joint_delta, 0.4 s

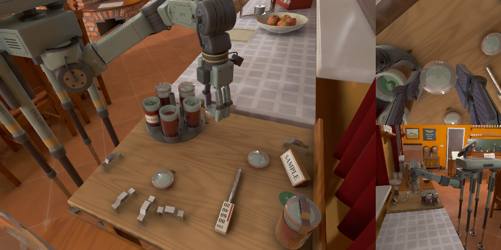R joints -53 111 80 94 -111 -97 82, 736 23 128, 1 0 -100, 81 -58 1, 58. Torso joints 541. Base. Camera 888 -457 504, -34 67 -66, 91 40 -7

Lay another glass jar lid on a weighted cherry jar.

R385523428608443481432495 B500500500
